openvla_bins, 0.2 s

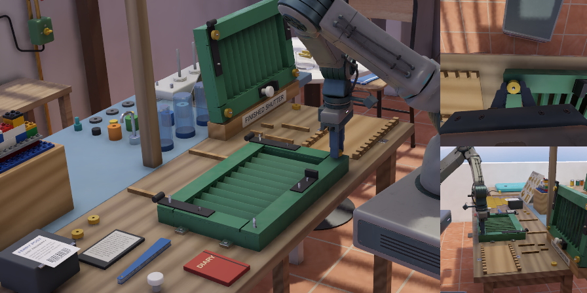R 293 9 1842, 6 91 41, -47 38 -80, 26. Base. Camera 1608, -6 -91 -40

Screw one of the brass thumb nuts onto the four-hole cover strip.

128 128 128 127 110 120 94 128 128 128
